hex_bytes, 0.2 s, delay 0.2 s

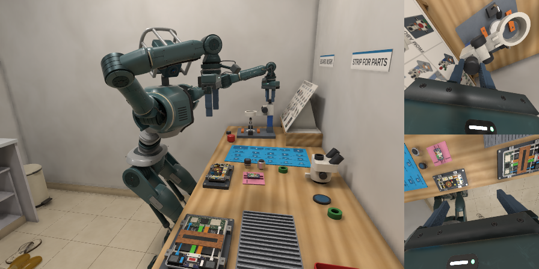R 30 152 802, 0 100 0, -23 0 -97, 110. L 434 245 1531, 2 100 0, -58 1 82, 33. Base. Camera 484, -1 29 96, 100 5 0

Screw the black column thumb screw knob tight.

8008008008008008000007F97F18017FE804CEFFF3800800800
